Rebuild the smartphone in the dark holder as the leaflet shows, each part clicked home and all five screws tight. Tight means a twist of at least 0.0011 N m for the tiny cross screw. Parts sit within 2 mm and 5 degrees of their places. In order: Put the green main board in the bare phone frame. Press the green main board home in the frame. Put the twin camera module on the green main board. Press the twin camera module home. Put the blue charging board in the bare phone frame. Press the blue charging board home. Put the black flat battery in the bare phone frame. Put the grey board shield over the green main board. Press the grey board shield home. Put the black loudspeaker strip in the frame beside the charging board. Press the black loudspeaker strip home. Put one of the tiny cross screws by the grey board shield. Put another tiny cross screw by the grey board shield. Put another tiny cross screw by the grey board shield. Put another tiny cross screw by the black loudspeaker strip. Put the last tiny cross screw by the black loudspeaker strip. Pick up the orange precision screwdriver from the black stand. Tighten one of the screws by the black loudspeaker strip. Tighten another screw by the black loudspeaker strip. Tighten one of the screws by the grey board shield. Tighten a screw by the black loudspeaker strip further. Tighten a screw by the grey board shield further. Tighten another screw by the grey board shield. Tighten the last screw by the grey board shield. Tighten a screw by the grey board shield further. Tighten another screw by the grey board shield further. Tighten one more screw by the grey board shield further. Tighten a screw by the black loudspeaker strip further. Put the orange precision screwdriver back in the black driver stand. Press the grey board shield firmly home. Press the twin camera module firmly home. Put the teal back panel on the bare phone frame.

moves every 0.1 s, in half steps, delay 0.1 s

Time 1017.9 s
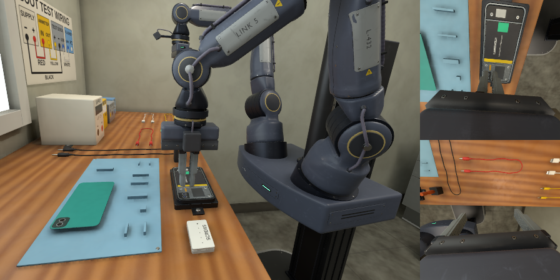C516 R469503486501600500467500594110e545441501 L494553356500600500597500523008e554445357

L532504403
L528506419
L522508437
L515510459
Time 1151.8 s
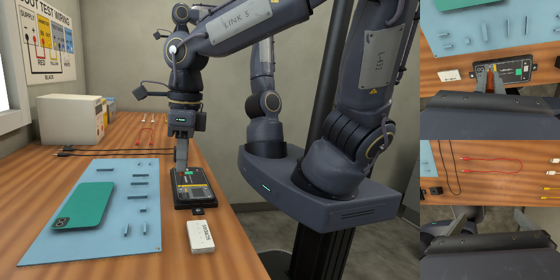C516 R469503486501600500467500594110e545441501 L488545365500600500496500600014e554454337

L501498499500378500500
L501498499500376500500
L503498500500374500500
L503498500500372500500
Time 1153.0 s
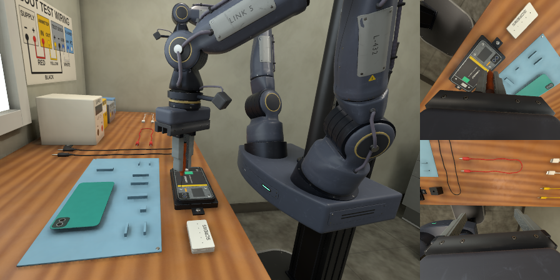C516 R469503486501600500467500594110e545441501 L489545364500600500454500411014e555446352

L503500500501374501500e499490533
L503498500500374500500
L501498501500376500500
L501498501500374500500
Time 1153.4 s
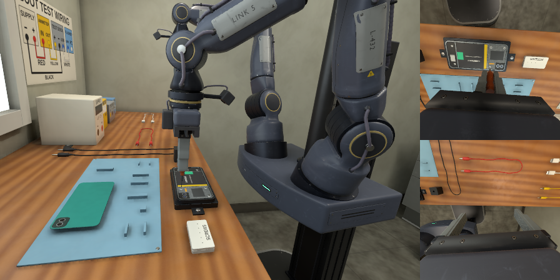C516 R469503486501600500467500594110e545441501 L489545365500600500541500409014e555444359

L503500500500374500500
L503500500500372500500
L500498500500376500500
L500498500501376501500
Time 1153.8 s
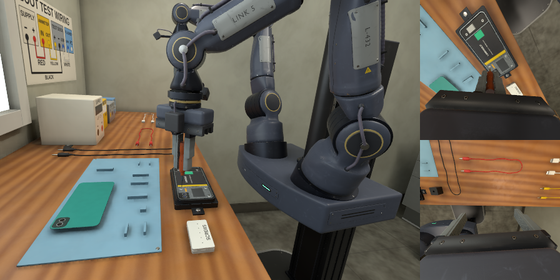C516 R469503486501600500467500594110e545441501 L489545365500600500597500475014e554443365

L500498500500374500500
L503500500500376500500
L503498500499374501500
L501498499499374501500
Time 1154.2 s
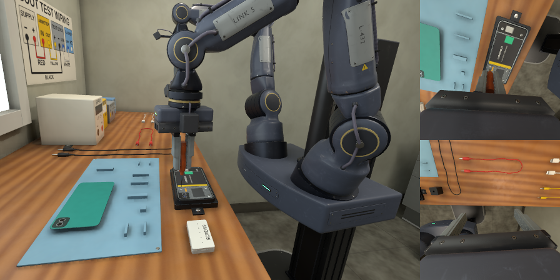C516 R469503486501600500467500594110e545441501 L489545365500600500580500560014e553443373

L501500499500376500500
L501502499500380500500e487506554
L503500500500422500500
L501498501500468500500
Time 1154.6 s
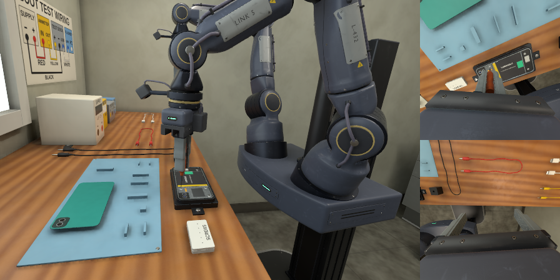C516 R469503486501600500467500594110e545441501 L488546364500600500509500600014e551443382

hold
hold
L501500499e497502509
L501502499500510500500e495504514
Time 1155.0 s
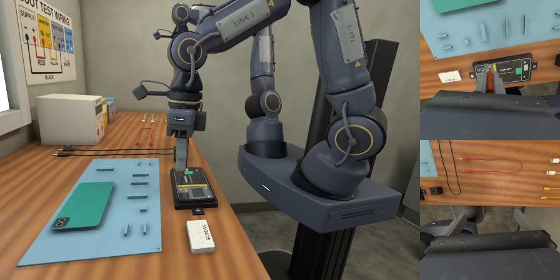C516 R469503486501600500467500594110e545441501 L488546365500600500503500600014e551444383

L503502500500550500500e497502500
L503502500500596500500
L504500499500620500500
L504500499501626501500
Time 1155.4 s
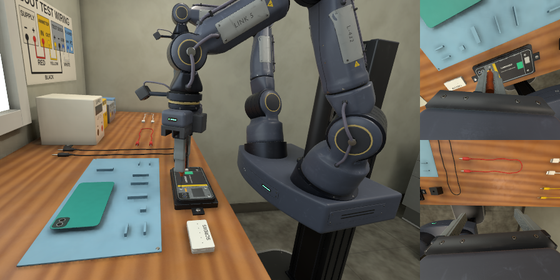C516 R469503486501600500467500594110e545441501 L488546365500600500546500589014e552443379

L503500500501626501500
L503500500500626500500
L503500500500626500500
L503498500500628500500
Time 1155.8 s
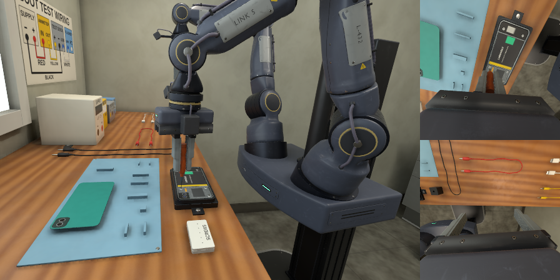C516 R469503486501600500467500594110e545441501 L489546365500600500598500520014e553443370

L503500500500624500500
L503500500500626500500
L504500499500624500500
L503500497500628500500
